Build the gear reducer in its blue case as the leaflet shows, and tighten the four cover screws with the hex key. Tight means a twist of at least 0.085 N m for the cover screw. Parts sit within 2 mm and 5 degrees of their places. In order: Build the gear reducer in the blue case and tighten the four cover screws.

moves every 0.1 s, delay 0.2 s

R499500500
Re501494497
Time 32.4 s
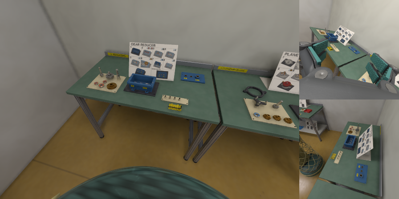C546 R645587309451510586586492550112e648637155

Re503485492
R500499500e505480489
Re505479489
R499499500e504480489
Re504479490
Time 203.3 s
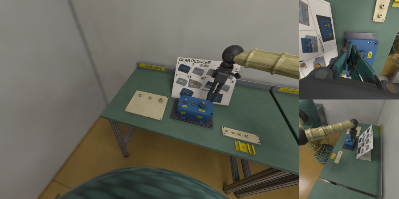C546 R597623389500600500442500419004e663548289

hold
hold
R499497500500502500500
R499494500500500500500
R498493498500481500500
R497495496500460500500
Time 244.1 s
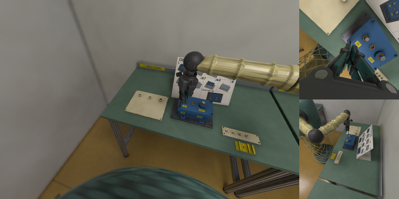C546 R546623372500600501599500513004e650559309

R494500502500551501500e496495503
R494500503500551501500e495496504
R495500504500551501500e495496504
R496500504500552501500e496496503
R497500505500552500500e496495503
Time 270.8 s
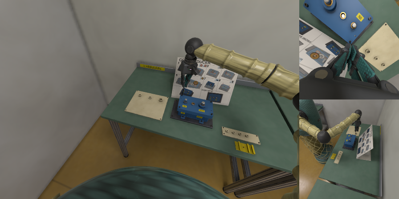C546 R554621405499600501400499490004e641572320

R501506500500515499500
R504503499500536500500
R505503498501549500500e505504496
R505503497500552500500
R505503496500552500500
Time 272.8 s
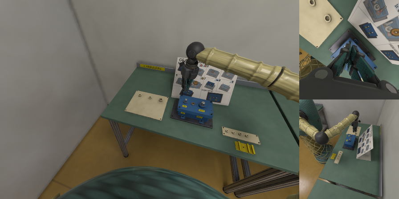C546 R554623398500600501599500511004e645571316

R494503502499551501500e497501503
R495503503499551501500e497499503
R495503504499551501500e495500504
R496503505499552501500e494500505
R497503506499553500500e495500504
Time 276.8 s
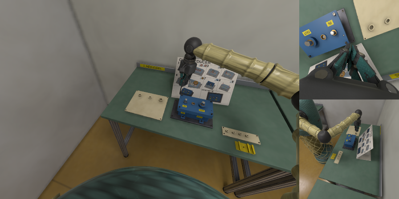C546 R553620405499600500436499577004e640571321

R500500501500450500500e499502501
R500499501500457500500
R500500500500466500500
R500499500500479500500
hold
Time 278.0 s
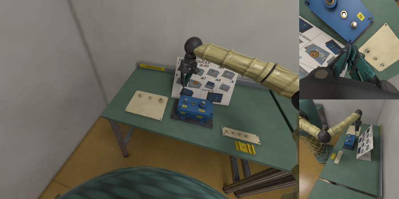C546 R553620406499600500401499487004e640571321

R500503499500497500500
R500503500
R500504500
R499504500
R499504500e501507501
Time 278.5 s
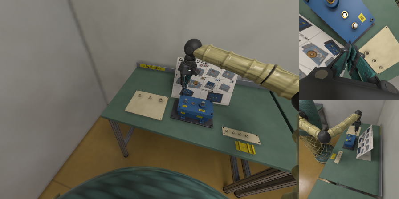C546 R553622405499600500402499483004e640572320

Re500506500
R500504500
hold
hold
R499500500
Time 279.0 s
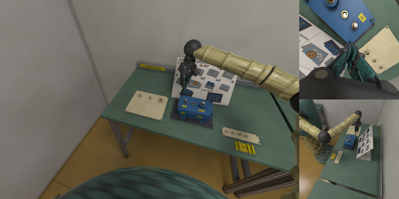C546 R553623405500600500402500483004e640573321

R499496500500501500500
R499493502500503500500
R500492503500505500500
R500495503
hold
hold
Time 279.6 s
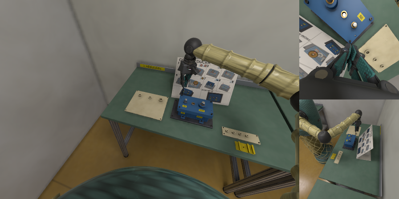C546 R553621406500600500401500487004e640572321

hold
R499501498501499500500
R499502496501498500500
R500503497500497500500
R500503499500497500500
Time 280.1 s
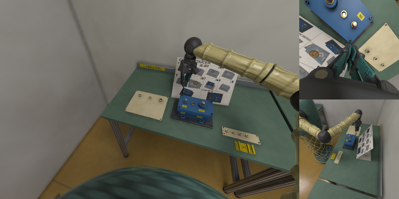C546 R553621406500600500401500487004e640572321

R499503500
R499503500
R500504500
R500506500
hold
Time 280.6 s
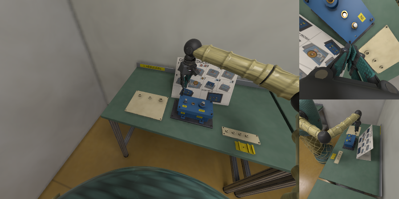C546 R553622405500600500401500483004e640572320

hold
R499499500
R500494499
R505482494
R513474487
R525480477500499501500e524494477
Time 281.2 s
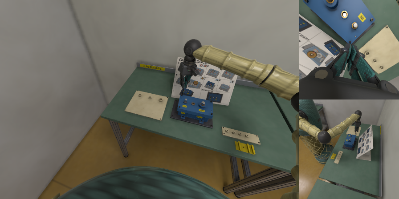C546 R553622405500600501401500483004e640572320

R534493468e532502468
R539499465499499500500e535505463
R539500464499498500500e533503461
R538501463e532503459
R538501463500499500500
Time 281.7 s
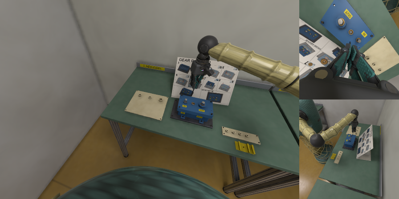C546 R567615392499600502402499482004e653571307

R540499464500499500500
R539502463499499500500
R539499464499498500500e524502453
R539499464e522504452
R539499463e520505451
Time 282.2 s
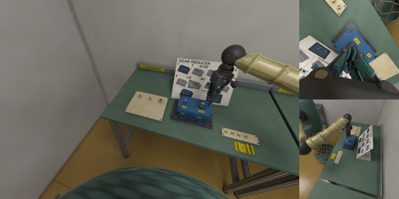C546 R588617373499600502402499480004e670572282

R538500464500499500500
R535507466
R530512471499499499500
R520516481499499499500
R510519491
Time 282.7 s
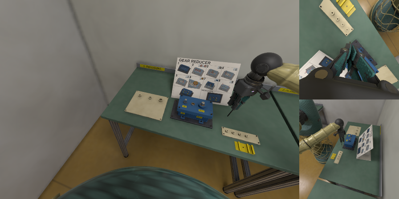C546 R609617354498600503403499478004e681573255

R503521497
R501522499
R500521500e500508499
R499521500e500510499
R499522500
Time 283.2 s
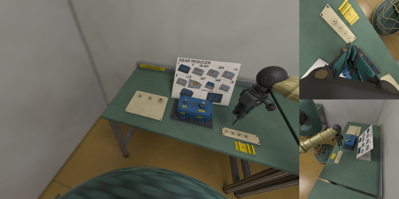C546 R615627348499600501403500477004e683575246

R499521500
R499521500
R500519500
R500512500
hold
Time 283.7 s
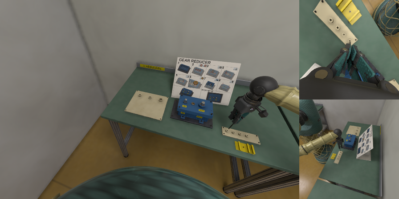C546 R615639348499600501403499477004e683579246

hold
hold
R499500500
R499502500
R499504500499500500500
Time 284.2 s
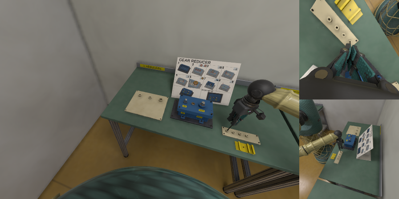C546 R615642348499600502403500477004e683580246

R499505500
R499505500
R499506500
R499505500
R499504500
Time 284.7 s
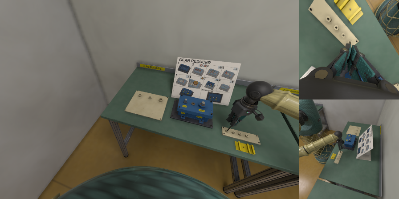C546 R615644348499600501403500477004e682580247

R499500500
hold
hold
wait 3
R500496500
R500492500
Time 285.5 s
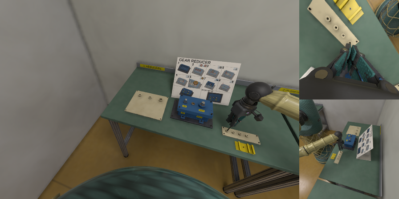C546 R615645348499600501403500477004e682580247

hold
hold
R499500500
hold
hold
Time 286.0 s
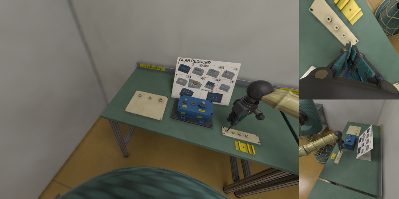C546 R615643348499600501403499477004e683580247

R499501501
R499504501
R499506501500499500500
R500506501
R500505501501500500500
R499499500500500500500
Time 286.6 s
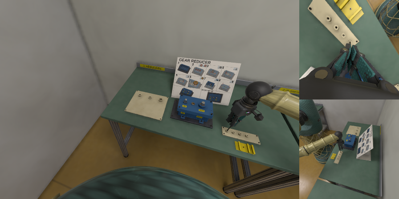C546 R615645348499600500403499476004e682580247

R499499500501500500500
hold
hold
hold
R499500501500500500500
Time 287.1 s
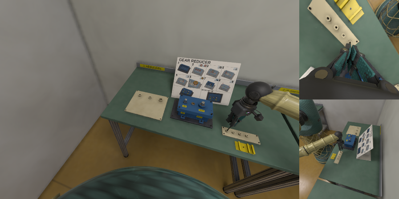C546 R615645348499600501403499476004e682580247

R499499501
R500496501
R499493501
R499494500
hold
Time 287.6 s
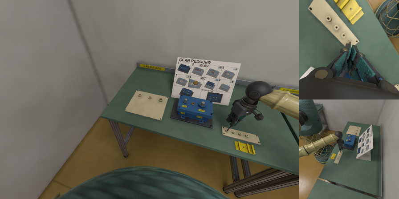C546 R615644349499600500403499476004e682580247

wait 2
R499500501501500500500
R500502501
R500505501
R500506502
R499506501
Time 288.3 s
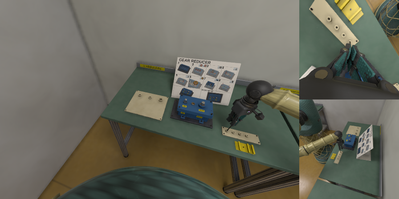C546 R615644349499600501403499476004e682579247

R499506501502501500500
R499500500500500500500
R500500501500500501500
R500500501
hold
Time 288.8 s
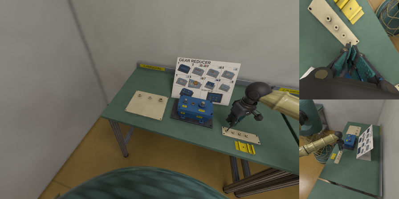C546 R616645349499600501403500477004e682580248

hold
hold
R499496501502500500500
R499493501
R499493501
